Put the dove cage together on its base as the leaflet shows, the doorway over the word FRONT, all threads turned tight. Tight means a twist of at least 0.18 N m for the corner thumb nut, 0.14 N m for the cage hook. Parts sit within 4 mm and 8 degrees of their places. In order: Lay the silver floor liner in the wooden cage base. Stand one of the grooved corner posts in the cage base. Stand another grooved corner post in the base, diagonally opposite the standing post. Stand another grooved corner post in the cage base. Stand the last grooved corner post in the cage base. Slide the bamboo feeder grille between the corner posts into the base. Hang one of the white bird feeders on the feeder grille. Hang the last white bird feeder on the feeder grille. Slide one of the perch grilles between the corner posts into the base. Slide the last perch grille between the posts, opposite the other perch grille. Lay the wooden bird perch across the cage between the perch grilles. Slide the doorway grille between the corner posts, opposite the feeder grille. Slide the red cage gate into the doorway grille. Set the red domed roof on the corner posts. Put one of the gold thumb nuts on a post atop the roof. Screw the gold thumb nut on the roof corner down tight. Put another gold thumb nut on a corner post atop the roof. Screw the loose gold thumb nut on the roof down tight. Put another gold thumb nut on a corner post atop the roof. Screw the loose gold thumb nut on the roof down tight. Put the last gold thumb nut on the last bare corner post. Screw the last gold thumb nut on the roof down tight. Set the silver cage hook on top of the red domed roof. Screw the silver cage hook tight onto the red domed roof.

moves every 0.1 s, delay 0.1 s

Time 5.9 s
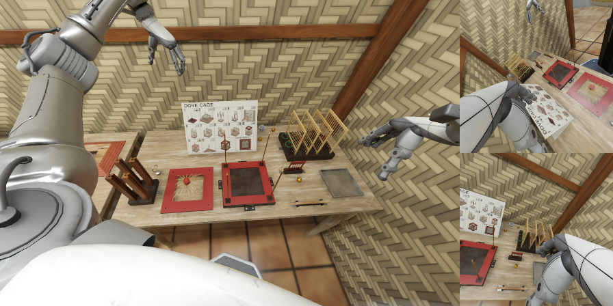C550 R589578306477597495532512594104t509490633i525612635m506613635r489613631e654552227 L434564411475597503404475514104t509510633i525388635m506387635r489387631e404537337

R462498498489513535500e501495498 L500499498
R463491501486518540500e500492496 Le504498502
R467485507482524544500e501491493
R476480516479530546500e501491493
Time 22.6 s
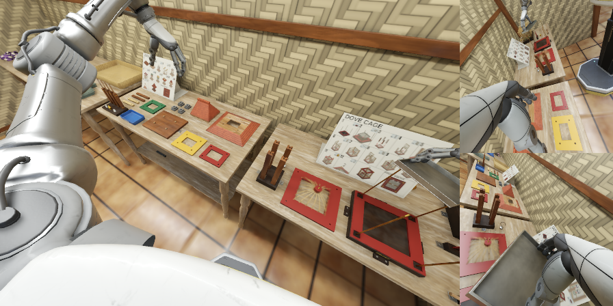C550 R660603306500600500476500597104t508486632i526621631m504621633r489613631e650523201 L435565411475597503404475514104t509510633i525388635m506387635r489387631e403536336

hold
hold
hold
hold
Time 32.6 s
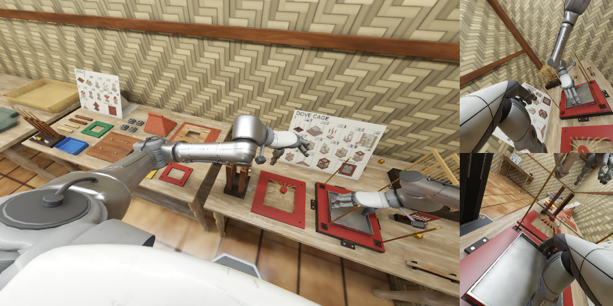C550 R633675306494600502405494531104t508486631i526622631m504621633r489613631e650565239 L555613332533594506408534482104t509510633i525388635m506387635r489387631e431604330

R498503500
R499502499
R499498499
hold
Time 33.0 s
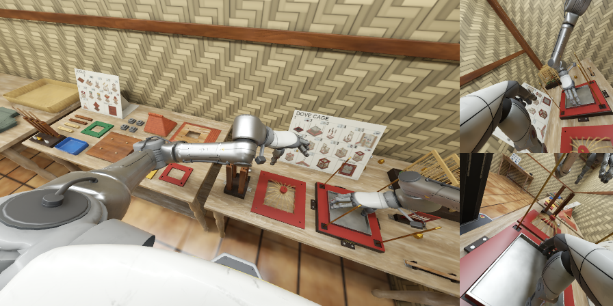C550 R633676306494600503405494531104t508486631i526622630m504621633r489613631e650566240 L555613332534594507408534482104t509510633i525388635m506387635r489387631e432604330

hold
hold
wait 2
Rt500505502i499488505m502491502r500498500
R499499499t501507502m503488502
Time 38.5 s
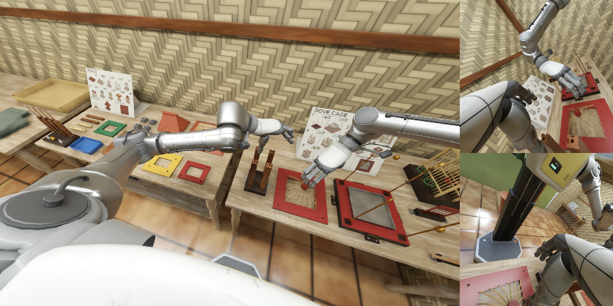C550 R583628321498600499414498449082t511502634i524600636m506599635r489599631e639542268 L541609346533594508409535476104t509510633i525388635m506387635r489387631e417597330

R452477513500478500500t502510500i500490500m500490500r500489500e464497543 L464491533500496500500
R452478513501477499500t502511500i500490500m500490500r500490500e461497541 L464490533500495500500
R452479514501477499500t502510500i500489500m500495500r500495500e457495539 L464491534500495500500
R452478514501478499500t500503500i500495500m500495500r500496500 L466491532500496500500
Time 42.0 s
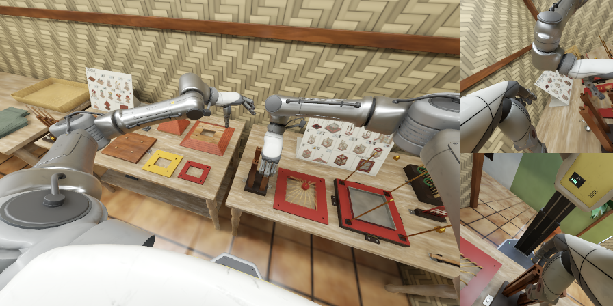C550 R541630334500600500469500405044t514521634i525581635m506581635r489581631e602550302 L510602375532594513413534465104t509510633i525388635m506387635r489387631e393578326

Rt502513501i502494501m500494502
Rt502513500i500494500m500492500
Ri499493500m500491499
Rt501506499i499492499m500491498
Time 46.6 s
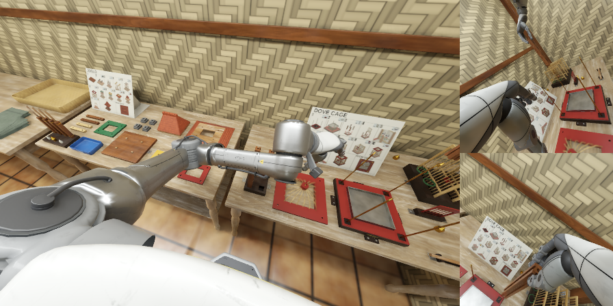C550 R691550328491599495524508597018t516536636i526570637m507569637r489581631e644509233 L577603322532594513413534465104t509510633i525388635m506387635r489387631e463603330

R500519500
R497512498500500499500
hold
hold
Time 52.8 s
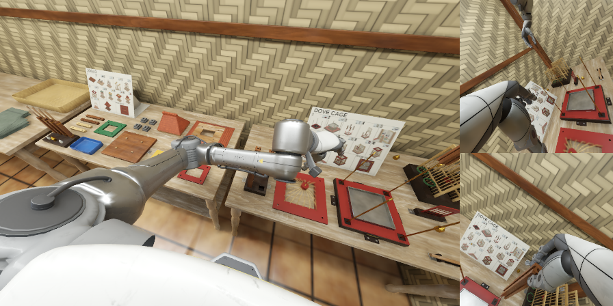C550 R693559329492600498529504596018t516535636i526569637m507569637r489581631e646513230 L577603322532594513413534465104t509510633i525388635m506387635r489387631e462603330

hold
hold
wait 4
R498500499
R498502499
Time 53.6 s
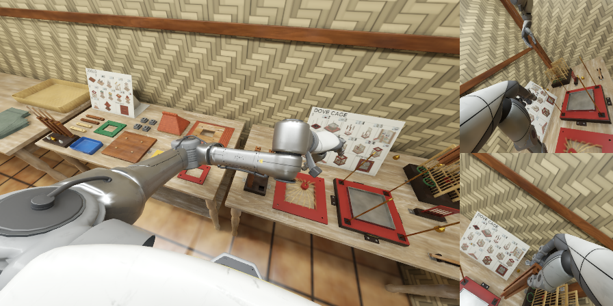C550 R693559329492600498529504596018t516535636i526569637m507569637r489581631e646513230 L577603322532594513413534465104t509510633i525388635m506387635r489387631e462603330

R498503499
R498504499
R498504499
R498504499
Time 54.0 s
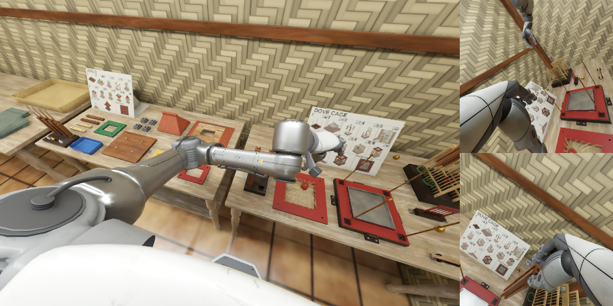C550 R693562329492600498529504596018t516535636i526569637m507569637r489581631e646513230 L577603322532594513413534465104t509510633i525388635m506387635r489387631e462603330

R498503499
R498503499
R498503499
R498503498
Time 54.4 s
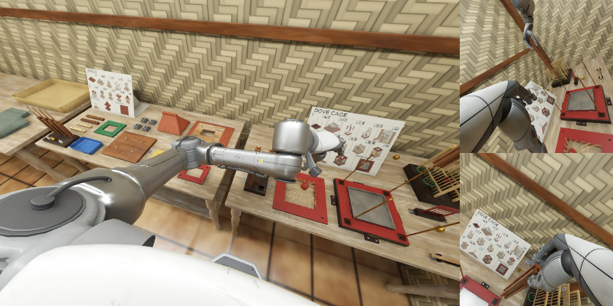C550 R693564329492600498529504596018t516535636i526569637m507569637r489581631e647514230 L577603322532594513413534465104t509510633i525388635m506387635r489387631e462603330

R498504498
R498504499
R498504499
R498504499
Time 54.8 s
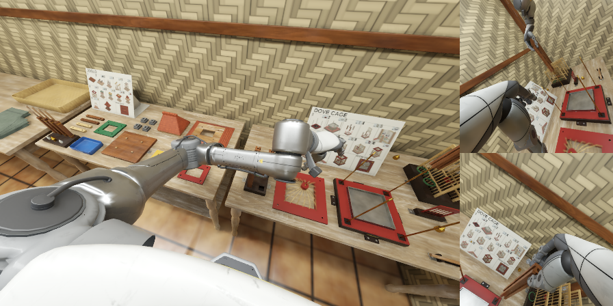C550 R694567329492600498529504596018t516535636i526569637m507569637r489581631e647515229 L577603322532594513413534465104t509510633i525388635m506387635r489387631e462603330

R498502499
hold
hold
R495502497501500498500
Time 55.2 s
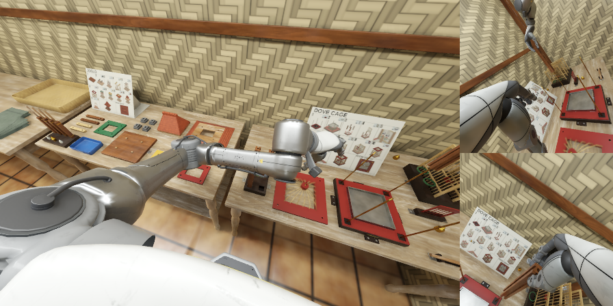C550 R694568329492600498529504596018t516535636i526569637m507569637r489581631e647515229 L577603322532594513413534465104t509510633i525388635m506387635r489387631e462603330

R491507495503500497500
R490509493503500496500
R490509493502500496500
R491512495502500498500e501500495
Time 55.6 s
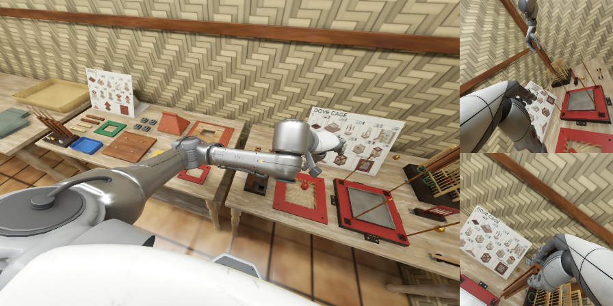C550 R691571328497600501529500596018t516535636i526569637m507569637r489581631e648516224 L577603322532594513413534465104t509510633i525388635m506387635r489387631e462603330

R494518497
R497528499
R498538499500500499500
R498542499
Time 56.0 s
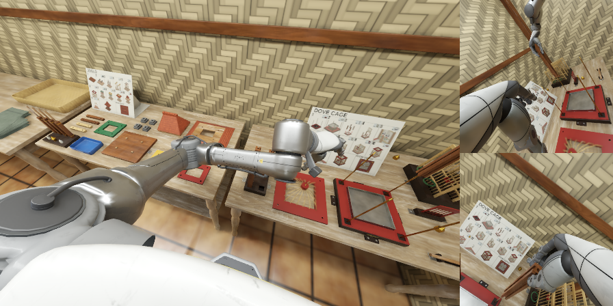C550 R690582327498600502529499596018t516535636i526569637m507569637r489581631e649517221 L577603322532594513413534465104t509510633i525388635m506387635r489387631e462603330

R498543499
R498543498e503512514
R498543498e502512514
R498543499e502514515
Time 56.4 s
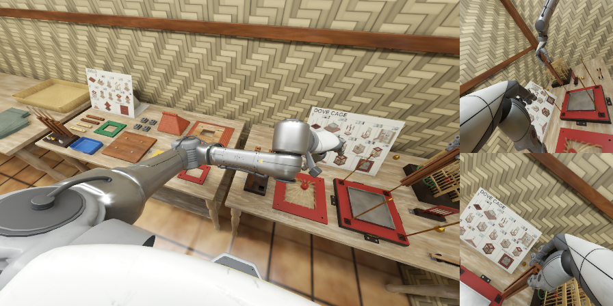C550 R690601327499600502529499596018t516535636i526569637m507569637r489581631e650522224 L577603322532594513413534465104t509510633i525388635m506387635r489387631e462603330

R498540499e502515516
R498534499
R498525499501500500500
R497516499
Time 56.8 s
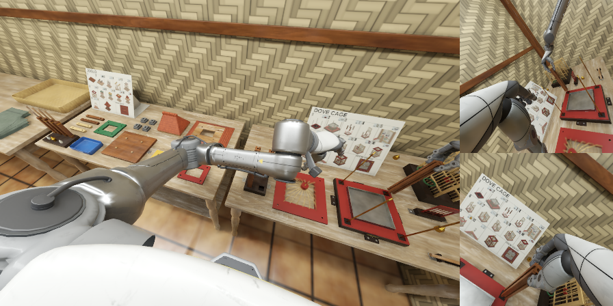C550 R690618327499600502529499596018t516535636i526569637m507569637r489581631e650528229 L577603322532594513413534465104t509510633i525388635m506387635r489387631e462603330

R497510499
R497509499
R498508499500501500500
R498504499500507500500
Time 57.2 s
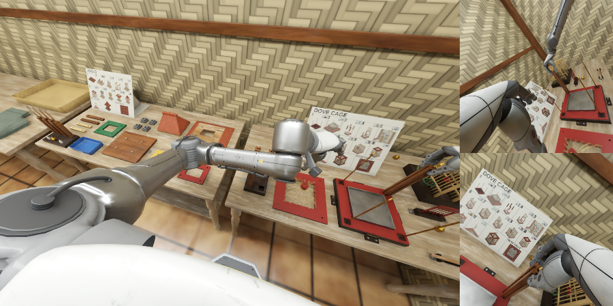C550 R690624327498600503529498596018t516535636i526569637m507569637r489581631e651530231 L577603322532594513413534465104t509510633i525388635m506387635r489387631e462603330

R497503499499512500500
R497503500500513500500e501506499
R498503500500511500500
R498503499500500500500
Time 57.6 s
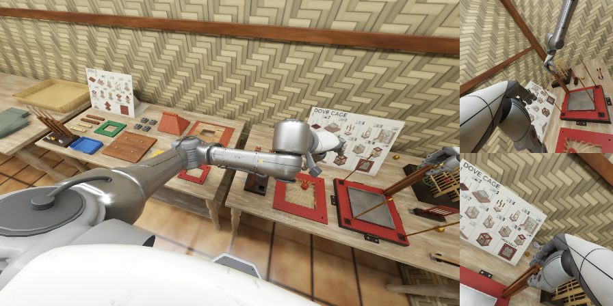C550 R690624327499600503544498590018t516535636i526569637m507569637r489581631e651531231 L577603322532594513413534465104t509510633i525388635m506387635r489387631e462603330

R498503499500488500500
R498502499500483500500
R498502499500482499500
R498502499499481499500
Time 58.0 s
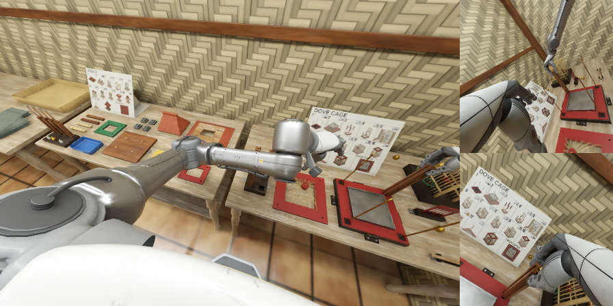C550 R690624327499600503528497596018t516536636i526570637m507569637r489581631e651530232 L577603322532594513413534465104t509510633i525388635m506387635r489387631e463603330

R498500499499483500500
R497497499500495501500
R497498499500507500500
R497498499500512500500
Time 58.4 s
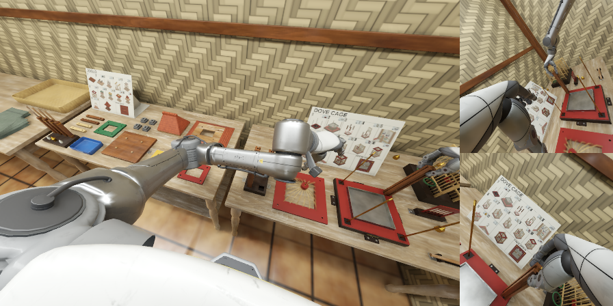C550 R690625327498600502515498599018t516536636i526570637m507569637r489581631e651535231 L577603322532594513413534465104t509510633i525388635m506387635r489387631e462603330

R497498499500513500500e495484511
R498499499500511500500
R498498499500507500500e498496505
R498500499500501500500
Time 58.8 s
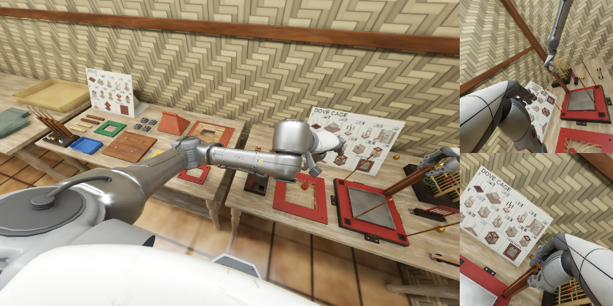C550 R690625327498600502531499595016t516536636i526567637m507570637r489581631e650528234 L577603322532594513413534465104t509510633i525388635m506387635r489387631e462603330

R498500499500497500500t501506497
R497499499500497499500t501505497
Rt501505498i499492498
R497498498500499500500t502511497
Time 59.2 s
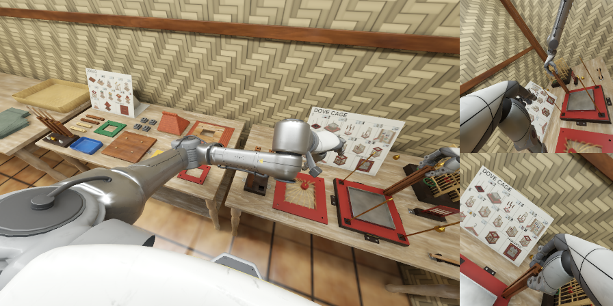C550 R690625327499600502529498596018t516533635i526567636m507568637r489581631e650529233 L577603322532594513413534465104t509510633i525388635m506387635r489387631e462603330

Rt503517496i499493498m500493498
Rt504522494
hold
Rt501504499i499494498m500494498
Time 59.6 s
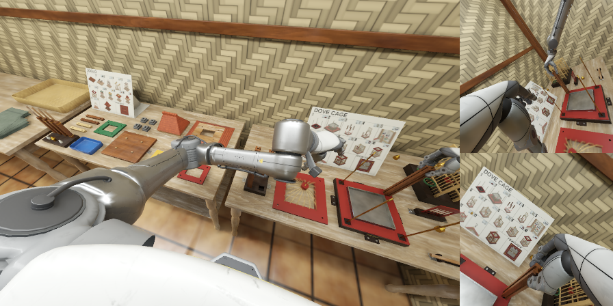C550 R690625327498600502528498596018t516535635i526569637m508568637r489581631e650530233 L577603322532594513413534465104t509510633i525388635m506387635r489387631e462603330

R497499499t500501500i500497499m500497499
Rt500499500i500499500m500499500
Ri500501500m499500500r500501500
Rt500500499m499501500r500502500
Rt500499499m500501499
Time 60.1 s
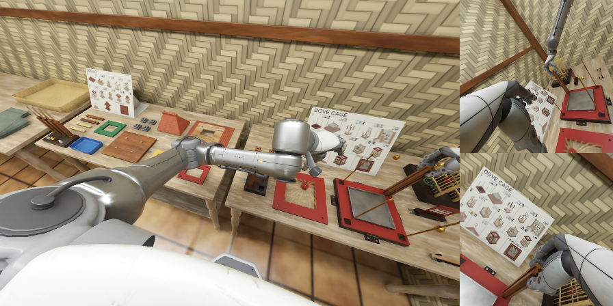C550 R690625327499600502528498596021t515532636i526570637m508569638r489581631e650530233 L577603322532594513413534465104t509510633i525388635m506387635r489387631e462603330

R498499499t500497500i500502500m500502499r500504500
Rt499495500i499505499m500505498r500506500
Rt499493499i498507498m499507498r500509500
Rt499492499i499508499m499508499r500510500
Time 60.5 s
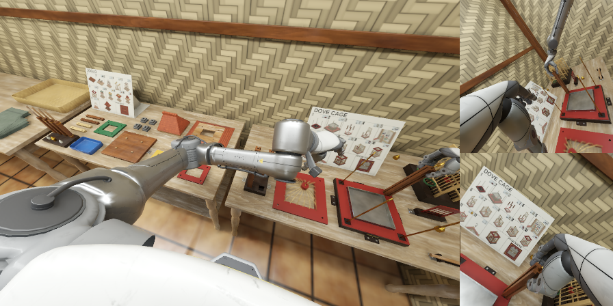C550 R690626327498600502528498596027t515530635i526572637m507572637r489586631e650530233 L577603322532594513413534465104t509510633i525388635m506387635r489387631e462603330

Rt499493500i500506500m499506500r500509500
Rt499496500r500505500
R498496499i500501500r500501500
R498487499r500498500
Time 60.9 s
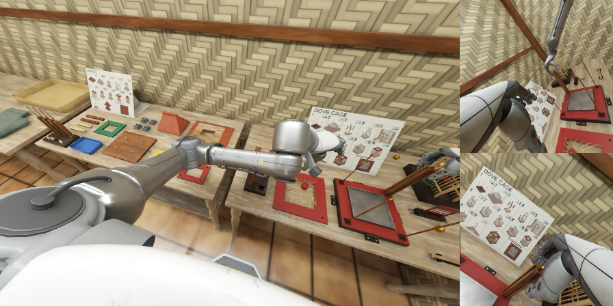C550 R690626327498600502528498596043t514521635i525580636m506580636r489597631e650530233 L577603322532594513413534465104t509510633i525388635m506387635r489387631e462603330

R497475499r500497500
R496464501r500497500
R493459504r500497500
R485469516
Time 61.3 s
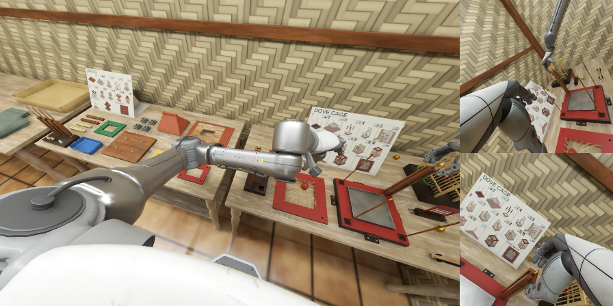C550 R690616327499600502528498596044t514521634i525581635m506581636r489594631e650526229 L577603322532594513413534465104t509510633i525388635m506387635r489387631e462603330

R478485529r500497500e495495524
R472498539r500497500e493498536
R469504542r500497500e491501539
R468505541r500497500
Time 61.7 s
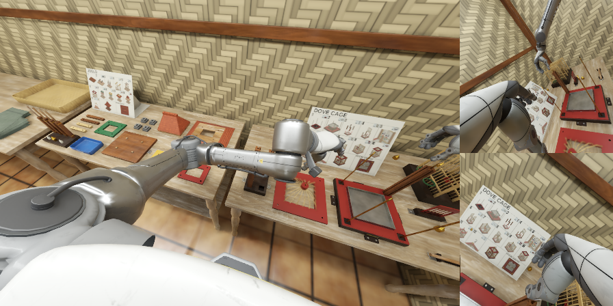C550 R682609339498600502528499596044t514521634i525581635m506581636r489591631e648523237 L577603322532594513413534465104t509510633i525388635m506387635r489387631e462603330

R471505536
R477504528r500497500
R483502519r500497500
R490500509r500497500
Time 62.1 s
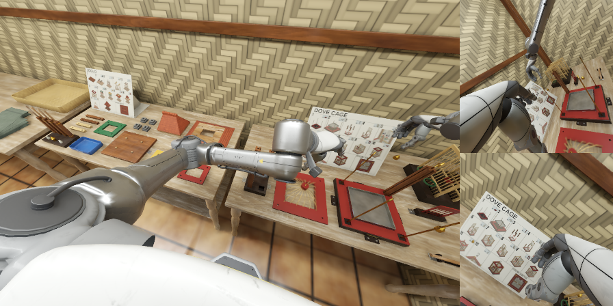C550 R670611355498600502528499596044t514521634i525581635m506581636r489588631e645525250 L577603322532594513413534465104t509510633i525388635m506387635r489387631e462603330

R496499502r500497500
Rr500497500
Rr500497500
hold
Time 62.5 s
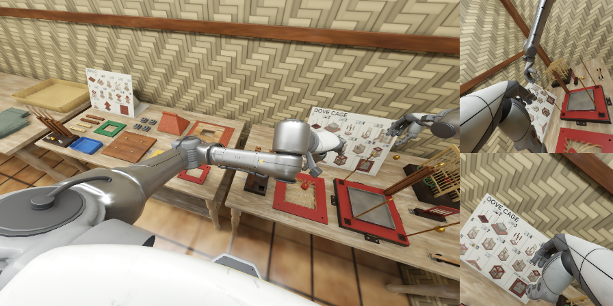C550 R668612357499600502528499596044t514521634i525581635m506581636r489584631e644525252 L577603322532594513413534465104t509510633i525388635m506387635r489387631e462603330

Rr500498500 B495497505
B487492513
B478487521
B470482529
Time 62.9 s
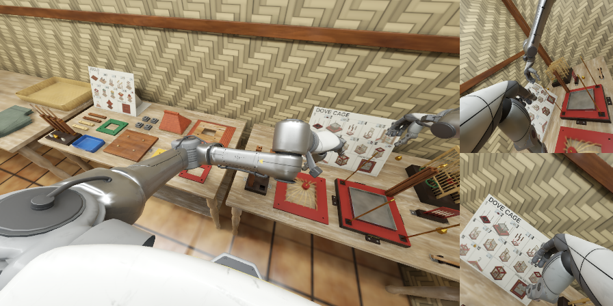C551 R668612357498600502528499596044t514521634i525581635m506581636r489581631e644525250 L577603321532594512413534465104t509510633i525388635m506387635r489387631e463603328

B462477537
B456472544
B450469549
B447466553
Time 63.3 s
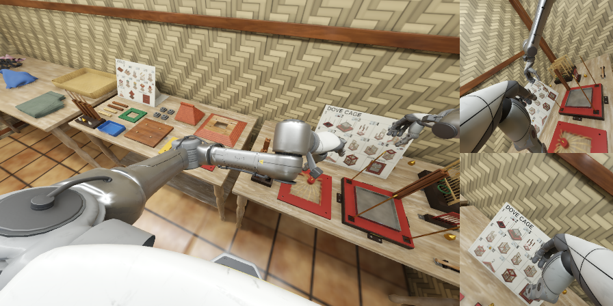C550 R668612357498600502528498596044t514521634i525581635m506581636r489581631e644525251 L577603321532594513413534465104t509510633i525388635m506387635r489387631e463603329

B445465555
B443464556
B443464556
B446465554
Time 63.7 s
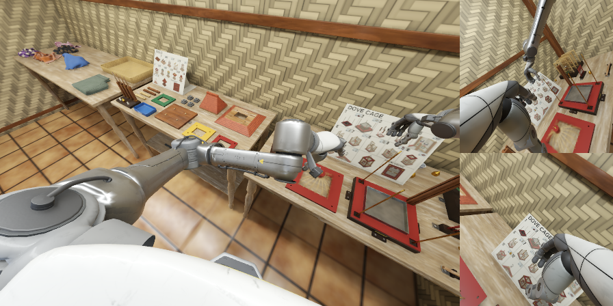C550 R668612357498600502528499596044t514521634i525581635m506581636r489581631e644525252 L577603322532594513413534465104t509510633i525388635m506387635r489387631e463603330

B450467550
B455471545
B460475540
B467480532
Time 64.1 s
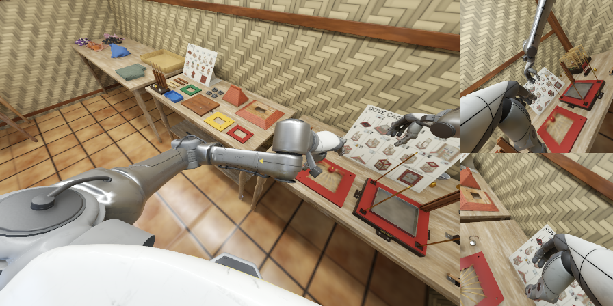C550 R668612358498600502528498596044t514521634i525581635m506581636r489581631e644526253 L577603322532594513413534465104t509510633i525388635m506387635r489387631e463603331

B475485524
B484491516
B493496507
hold
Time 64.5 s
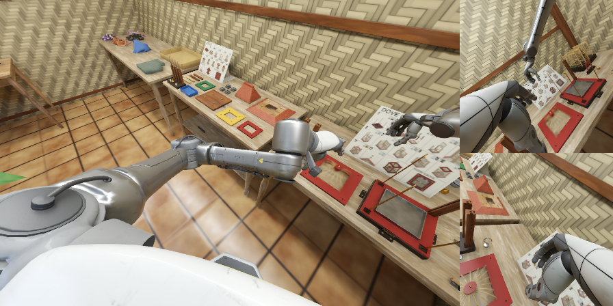C550 R668612358499600502528498596044t514521634i525581635m506581636r489581631e644526254 L577603323532594513413534465104t509510633i525388635m506387635r489387631e462603331

hold
hold
hold
hold
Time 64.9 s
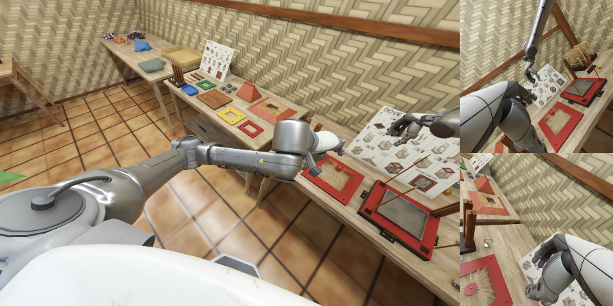C550 R668612357499600502528499596044t514521634i525581635m506581636r489581631e644525252 L577603322532594513413534465104t509510633i525388635m506387635r489387631e462603329

hold
hold
hold
R489498506500503500500 L492499507
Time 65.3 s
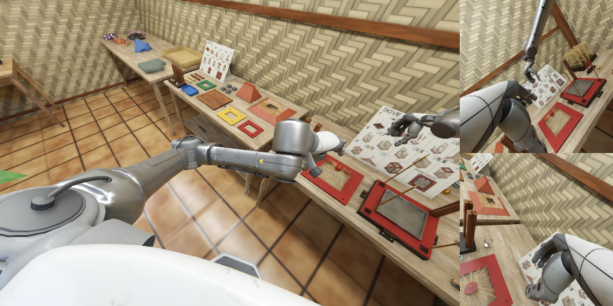C550 R668612357498600502528498596044t514521634i525581635m506581636r489581631e644525252 L577603322532594513413534465104t509510633i525388635m506387635r489387631e462603330

R479497512500505500500 L484498515
R468497520500508499500 L475498525
R461497525499510499500 L470498532
R457497529499511500500e484504532 L467499536
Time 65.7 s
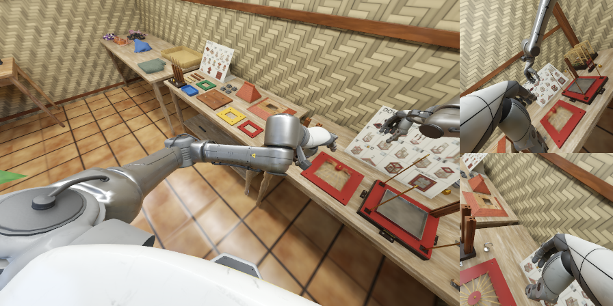C550 R661611363499600502536499593044t514521634i525581635m506581636r489581631e642525257 L571603328532594513413534465104t509510633i525388635m506387635r489387631e455602332

R455497530500512500500e480502536 L466498537
R455497530500512499500e476502538 L466498537
R456497530500512499500e473504539 L466498536
R456497529500512500500e470506540 L468498534
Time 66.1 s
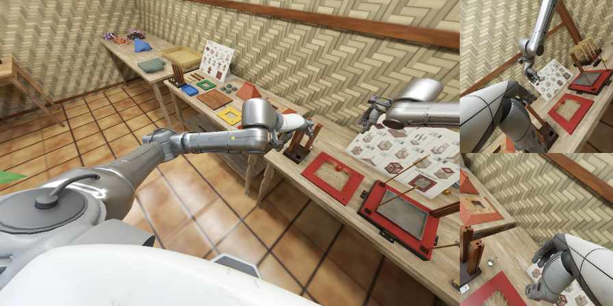C550 R642611376499600501552499586044t514521634i525581635m506581636r489581631e634525270 L557602344532594513413534465104t509510633i525388635m506387635r489387631e437598334

R456496530500512500500e466506540 L471498532
R456497530499512499500e461508540 L477498525
R457498529499512499500e458511539 L483498517
R466507522500509499500e464515532 L491499508
